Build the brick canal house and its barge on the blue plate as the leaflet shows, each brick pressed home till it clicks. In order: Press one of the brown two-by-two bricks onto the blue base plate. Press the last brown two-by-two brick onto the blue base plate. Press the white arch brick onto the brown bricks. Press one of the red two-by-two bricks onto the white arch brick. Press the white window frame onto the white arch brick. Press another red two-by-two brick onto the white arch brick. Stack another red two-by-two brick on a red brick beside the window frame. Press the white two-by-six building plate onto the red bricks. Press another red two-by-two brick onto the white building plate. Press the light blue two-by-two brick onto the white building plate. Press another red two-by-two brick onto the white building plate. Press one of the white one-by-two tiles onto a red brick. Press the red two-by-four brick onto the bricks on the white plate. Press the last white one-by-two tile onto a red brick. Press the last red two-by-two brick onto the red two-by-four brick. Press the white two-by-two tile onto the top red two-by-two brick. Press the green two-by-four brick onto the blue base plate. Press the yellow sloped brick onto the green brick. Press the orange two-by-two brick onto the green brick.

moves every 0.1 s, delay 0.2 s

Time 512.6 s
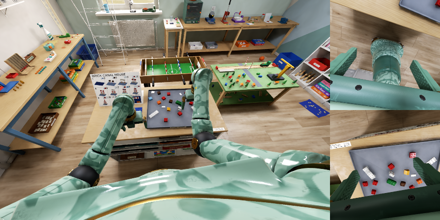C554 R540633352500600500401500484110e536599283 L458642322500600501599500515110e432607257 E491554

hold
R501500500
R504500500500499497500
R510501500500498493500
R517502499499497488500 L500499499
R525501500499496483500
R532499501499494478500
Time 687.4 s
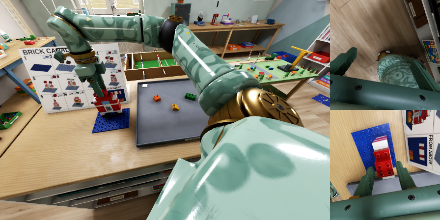C546 R433568343500600500481500598043e506518348 L412642214500600501554500584110e427594143 E442546

R522474542500525500500
R525483546500531500500
R525490547500534500500
R526496549500534500500
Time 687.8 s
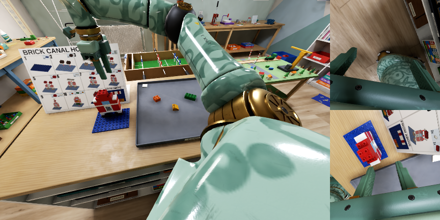C546 R440557356500600500508500600043e511514348 L412643214500600501554499584110e427594143 E442546

R525501549500534500500
R525506549500534499500
R525512548500534499500
R524518547500534500500
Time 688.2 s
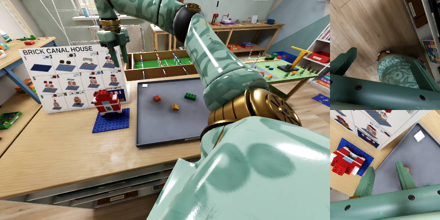C546 R452556379500600500560500580043e517515350 L412642214500600501554499584110e427594143 E442546

R522526543501534500500
R520533539501534500500
R516541532501534499500
R512547525500533499500
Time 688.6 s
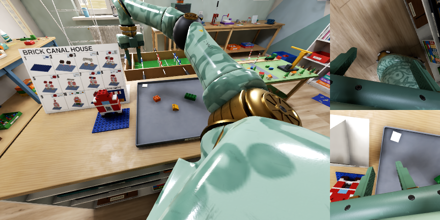C546 R461567398500600499591500541043e517522352 L412642214500600501554499584110e427594143 E442546

R507554517501526500500
R504556509501517500500
R502550504501509500500
R500539501
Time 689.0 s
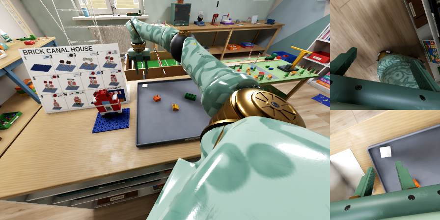C546 R465588405500600499600500504043e515533353 L412642214500600501554499584110e427594143 E442546

R500522500
hold
hold
hold
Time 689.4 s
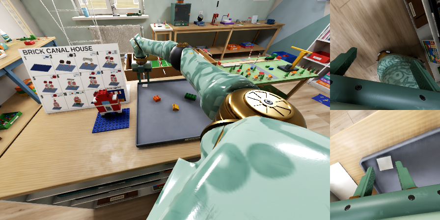C546 R465599406500600500600500501043e515539354 L412642214500600501554500584110e427594143 E442546

hold
R499506499500500500506
R499513499
R500515500
R501512500
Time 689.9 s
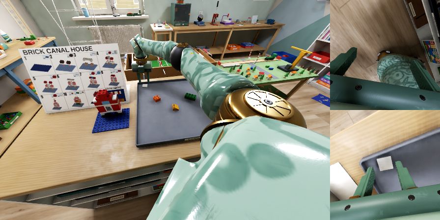C546 R465600406500600500600500501049e515539354 L412643214500600501554500584110e427594143 E442546

R501508500
R500504500
hold
R500500500500501500470
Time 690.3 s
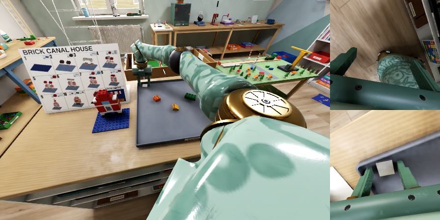C546 R465606406500600500600500501049e514542353 L412643214500600501554499584110e427594143 E442546

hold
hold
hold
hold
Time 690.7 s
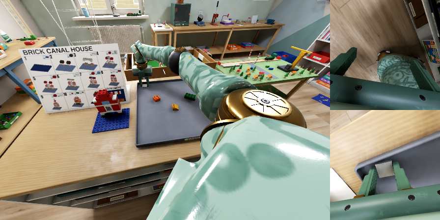C546 R465606406500600500600500501031e514542353 L412643214500600501554500584110e427594143 E442546

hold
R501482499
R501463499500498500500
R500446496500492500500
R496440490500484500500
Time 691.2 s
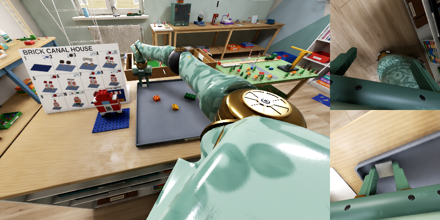C546 R465601406500600500600500501031e516538353 L412643214500600501554500584110e427594143 E442546

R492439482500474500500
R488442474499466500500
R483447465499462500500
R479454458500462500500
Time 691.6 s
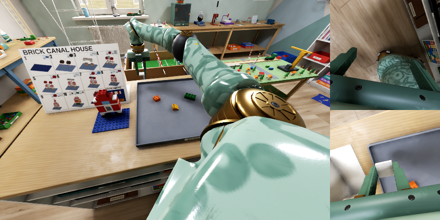C546 R462577401500600501596500529031e518525353 L412643214500600501554500584110e427594143 E442546

R476461452500462500500
R474468448500462500500
R472476444499462500500
R471483442499462499500
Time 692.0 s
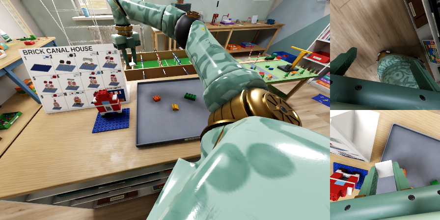C546 R453558383500600501566499575031e517516351 L412643214500600501554500584110e427594143 E442546

R470491441500461500500
R470499441500462500500
R471512444500465500500
R474525451500470500500
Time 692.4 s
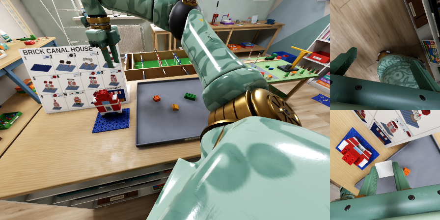C546 R441552359500600501517499599031e511511347 L412643214500600501554500584110e427594143 E442546

R483535468499481500500
R493537485499492501500
R499528496499498501500
R500516499
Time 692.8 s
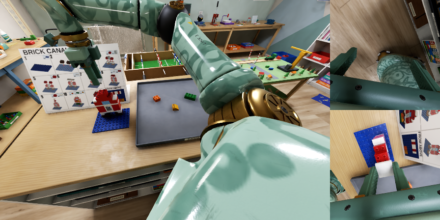C546 R432563342501600501481499598031e505517347 L412643214500600501554499584110e427594143 E442546

R500506499
hold
hold
R501501500
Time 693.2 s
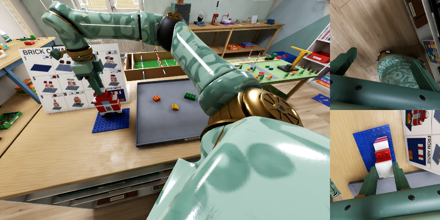C546 R432569342500600501480499598031e505519347 L412643214500600501554499584110e427594143 E442546

R501500500
R502501500
R503501500
R502501501
R500502501
R500504501
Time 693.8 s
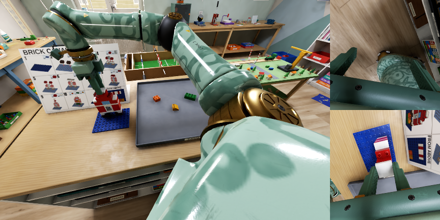C546 R433569342500600501480499598031e505519348 L412643214500600501554499584110e427594143 E442546

R500507500
R500509500
R500510500
R500508500
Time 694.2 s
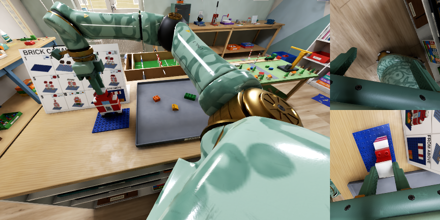C546 R432569342500600501480499598031e505519348 L412643214500600501554499584110e426594143 E442546

R500504500500500499511
hold
hold
hold
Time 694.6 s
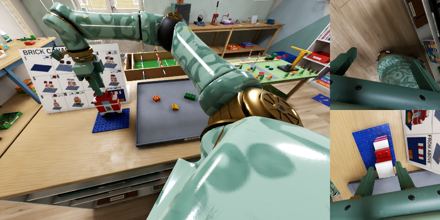C546 R433570342501600501480499598042e505519347 L412643214500600501554499584110e427594143 E442546

R501497499
R500493500
R500489500500500501470
R501491499
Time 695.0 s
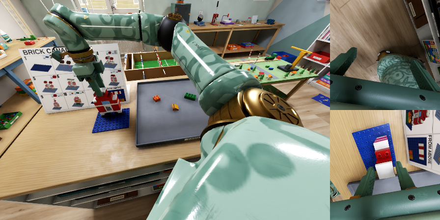C546 R433569342501600501480499598042e505519347 L412642214500600501554500584110e427594143 E442546

R502497499
R501505500
R501511500
R501512500
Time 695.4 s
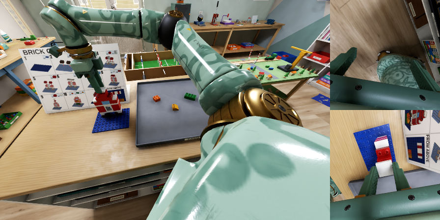C546 R433568342500600501480499598030e506518348 L412643214500600501554499584110e427594143 E442546

R501515500
R501515500499500498500
hold
R501510501
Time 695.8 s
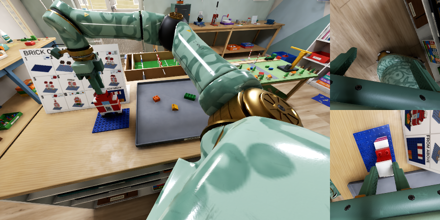C546 R432568342499600502480498598030e505519348 L412643215500600501553499584110e426594144 E442546

R501506501
R501505500
hold
hold
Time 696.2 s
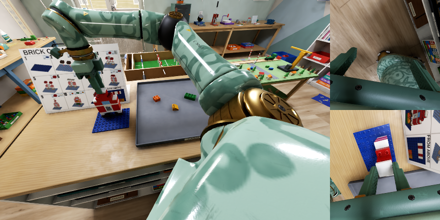C546 R433568342500600501480499598030e506518348 L412643214500600501554499584110e427594143 E442546

R501500500
R501496500500500500511
R501495500500500500500
hold
hold
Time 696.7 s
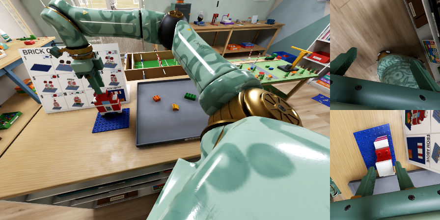C546 R433567342500600501480499598041e506518347 L412642214500600501554499584110e427594143 E442546

R500501500
R499504500
R499507500
R500506500
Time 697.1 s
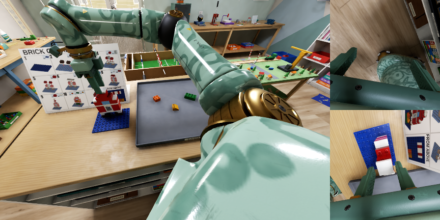C546 R433568342500600501480499598041e506518347 L412642214500600501554500584110e427594143 E442546

R500503500
R500501500
hold
hold
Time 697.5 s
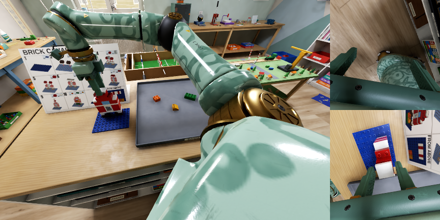C546 R433570342500600501480499598041e505519348 L412642214500600501554499584110e427594143 E442546

R501499500500500500478
hold
hold
hold
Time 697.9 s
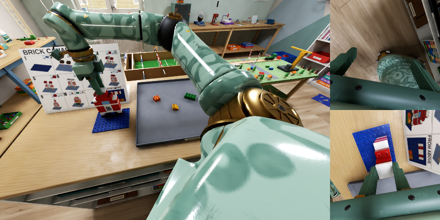C546 R433570342500600501480499598031e505519348 L412643214500600501554499584110e427594143 E442546

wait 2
R499499500
R497498500
R498499499
R500501499
R502501500
R502501501
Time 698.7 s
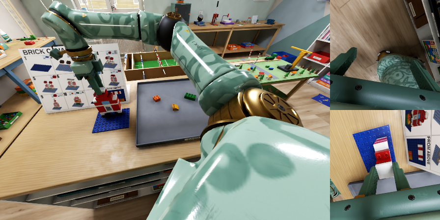C546 R432569342500600501480499598031e505519347 L412643214500600501554499584110e427594143 E442546

R501501500
R500501499
R500503499
R500506500
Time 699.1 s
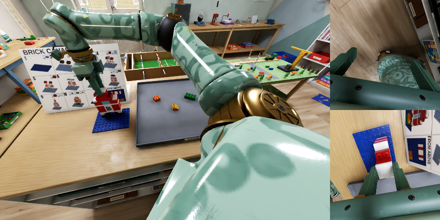C546 R432570342500600501480499598031e505519347 L412643214500600501554499584110e427594143 E442546

R500508500
R500509500
R500504500
R500501500499500499511
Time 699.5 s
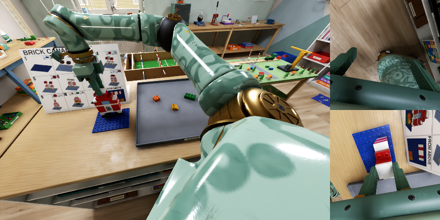C546 R432570342500600501480499598031e505520348 L412643214500600501554499584110e426594143 E442546

R500500500
R500500500500500500500
hold
R501498499
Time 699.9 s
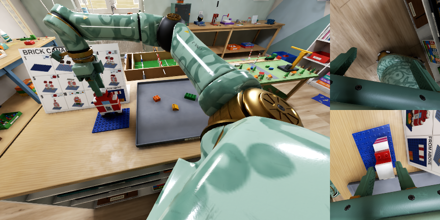C546 R432571342501600500480500598042e505519347 L412643214500600501554499584110e427594143 E442546

R501493499
R501488500500500500470
R502490500
R503498499
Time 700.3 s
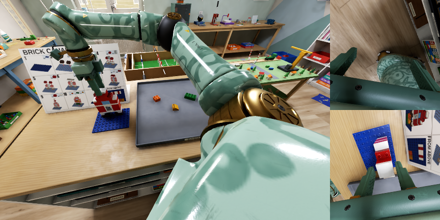C546 R432568342501600501480499598036e505518347 L412642214500600501554500584110e427594143 E442546

R503506499
R502511500
R501512500
R501514500
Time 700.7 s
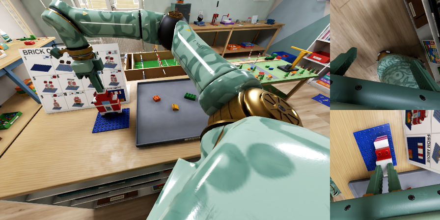C546 R433569342500600501480499598012e506519348 L412643214500600501554499584110e426594143 E442546

hold
hold
R501508500
R501503500
R501502500
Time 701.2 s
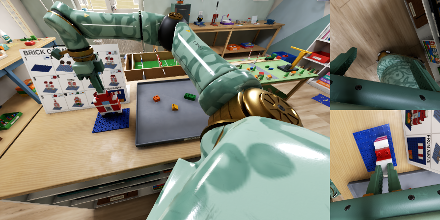C546 R432569342500600501480499598012e505519348 L412643215500600501553499584110e426594144 E442546

hold
hold
hold
R504489501
R510479503
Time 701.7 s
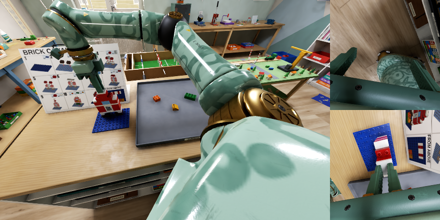C546 R433569342500600501480499598012e506519348 L412642214500600501554499584110e427594143 E442546

R528486508500503500500
R547504514500506500538
R558515519500508500500
R559517519499510500500
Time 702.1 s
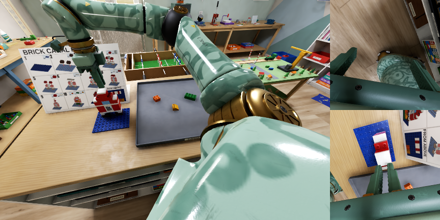C546 R441564344501600501483499599012e517517351 L412643214500600501554499584110e427594143 E442546

R558518517499511500500
R558518517500511499500
R559519518500511499500
R558519518500511499500
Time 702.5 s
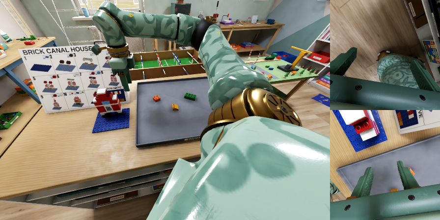C546 R465571352499600501497499600050e541525355 L412642214500600501554499584110e427594143 E442546

R557520518500511500500
R557520518499511500500
R558521517499512499500
R558521517500512499500
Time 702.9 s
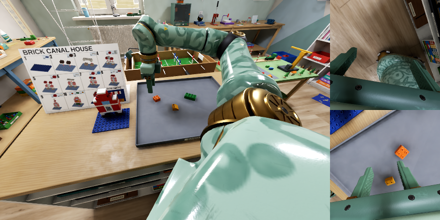C546 R489579360499600501513500599050e564534350 L412642214500600501554499584110e427594143 E442546

R556521517500511499500
R557521518500511499500
R557522518500510499500
R555522517500510500500
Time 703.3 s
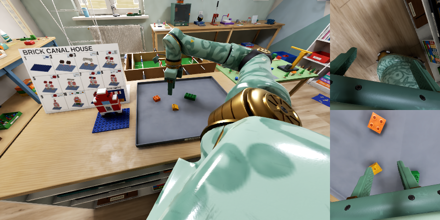C546 R513588367499600500529500596050e583543340 L412642214500600501554499584110e427594143 E442546

R546520514500507500500
R535517511501504499500e515507484
R519510506e508505491
Re503502497
